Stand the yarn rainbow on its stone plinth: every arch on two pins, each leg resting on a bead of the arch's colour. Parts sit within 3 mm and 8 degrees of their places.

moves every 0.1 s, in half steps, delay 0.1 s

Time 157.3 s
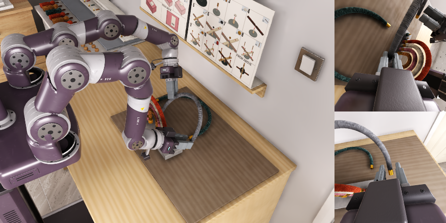C542 R524711442578552534545491411032e477612421 L509710501510580440441456432016e448630511

R541432502492506532500 L465490525514498478500
R549440512489506536500 L452484531519496474500
R548448521489504536500 L440480531519496474500
R546462529488502535500 L435474525520496472500
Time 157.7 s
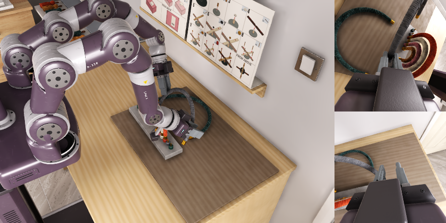C542 R534698444564572527543496410032e472593418 L500707508527583451437477426016e441610513

R539482536487500536500 L435470518520496472500
R528504546488498538500e531508526 L434468511520496472500
R516526550488496535500 L439468500520496472500
R505548553486494534500e546546547 L446472492520496472500
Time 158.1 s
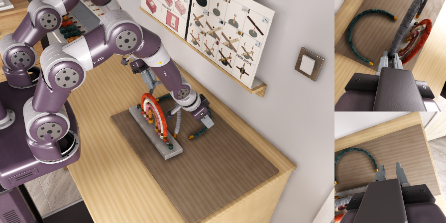C542 R541699453542589520545499411032e477594423 L486700510546582466438502421016e429593511

R494566555486492534500e547564553 L455478486519498474500
R483578558486492534500 L464490487514498481500
R475586555485492531500 L471508486509498489500
R471588550485492528500 L479518489503500495500
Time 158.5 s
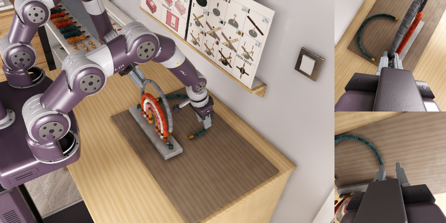C542 R538715465518598510550500413032e485610434 L477699507557578477441519421016e424588508

R467588545483492527500 L483520489
R469574535486494522500 L488514493
R477550521493496512500
R486528510497496505500
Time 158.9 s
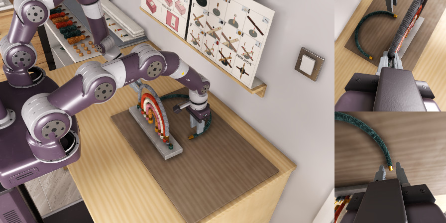C542 R533731473501600500554499416032e487629443 L475702506558578476441520422016e425591509

R493510503501498503500
hold
hold
R498498499
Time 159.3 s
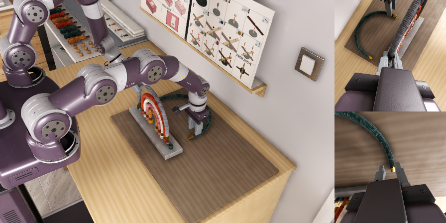C542 R532732474500600500554500416032e487632443 L475702506558578476441520422016e425591509

hold
L499498497
L499500497
L499500497
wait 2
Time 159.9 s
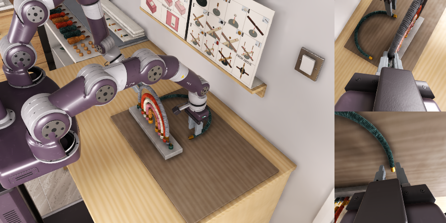C542 R532732474500600500554500416032e487631443 L475703506558578476441520422016e425591509

R502514497 L502500501501500498500
R507528497 L504504500
R505536496 L503508499
R502532497 L500510500
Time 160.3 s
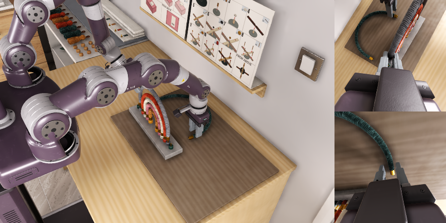C542 R533738474500600500554500416032e488637443 L476704506558578477441520422016e426592509

R498518499 L498510499
L497510498501498498500
L497510498
L498510499
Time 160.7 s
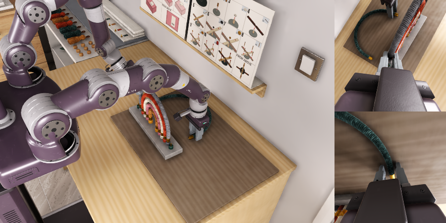C542 R533740474500600500554500416032e488639443 L476706506559578477442521422016e427594510

L498506499
hold
hold
R499498497500500500468 L498500499500500500514
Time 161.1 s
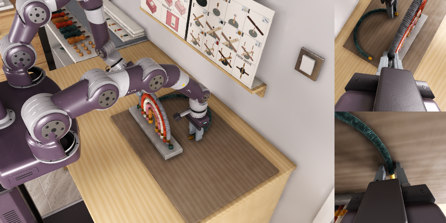C542 R533740474500600500554500416032e488639443 L476707506559578477442521422016e427595510

hold
R498498499
hold
R498490499 L494492499
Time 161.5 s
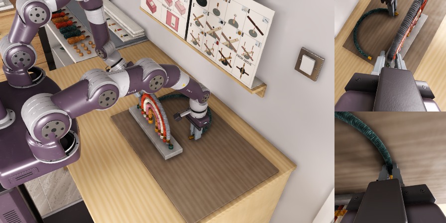C542 R534740473500600500554500416015e488640443 L476707506559578477442521422030e427595510

R498476499 L486482503
R502458497503502495500 L485470512497500505506
R505440492510502485500 L490458524492500514500
R510434485514502478500 L502456534485500521500
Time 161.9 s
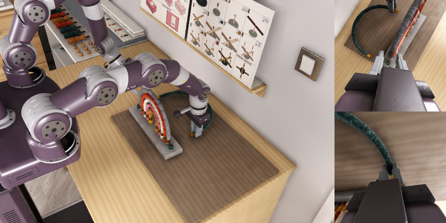C542 R534733473505600503554500416015e488629442 L474702509555580475441516421036e423590511

R510436480517502473500 L520460540481500526500
R505440477518500471500 L535466546482500529500
R497440475519500469500 L544468546481500531500
R491440473519502469500 L545468542480498532500
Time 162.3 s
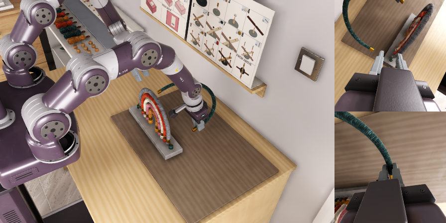C542 R535719468527595517553500415015e483610436 L482693519539584463440493420036e425590515

R482444472516502470500 L545470538483498532500
R475448472516500470500 L545470533483498532500
R471452475515498469500 L543474525482498529500
R469458478516498467500 L540476515482498529500
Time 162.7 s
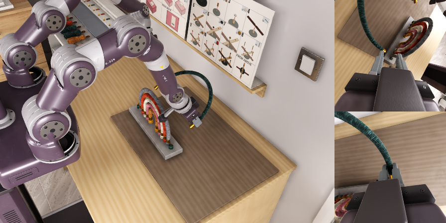C542 R531708463547583528553499415015e476598430 L492687527520585452446469422036e432602520

R468468483516496470500 L532480508481498526500
R472476488513496475500 L522486502485498521500
R479484492509498482500 L514492497489498514500
R486490496506500490500 L506496494493498507500
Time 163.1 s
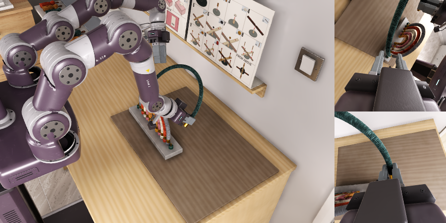C542 R525703460561570537554497416015e472596428 L497684528507582443453452426036e439619523

L500498496
hold
hold
L499498497500500500500
